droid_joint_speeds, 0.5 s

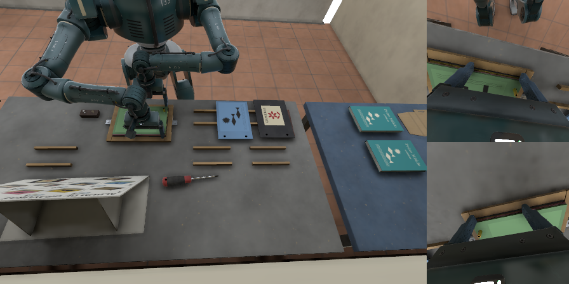R joints 76 33 -80 98 79 -95 -99, 464 -127 896, -1 -1 -100, -30 -95 1, 100. L joints 80 2 -90 105 79 -92 86, 308 -75 894, 1 0 -100, 30 95 1, 100. Torso joints 375. Base. Camera 946 -82 1583, -47 23 -85, 34 94 7

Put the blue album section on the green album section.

[0.07, -0.01, 0.05, -0.06, 0.06, -0.07, -0.01, 0.09, 0.06, 0.02, 0.08, 0.11, 0.08, -0.07, 0.04, 0.09, 0.000, 0.000, 0.000, 0.000]
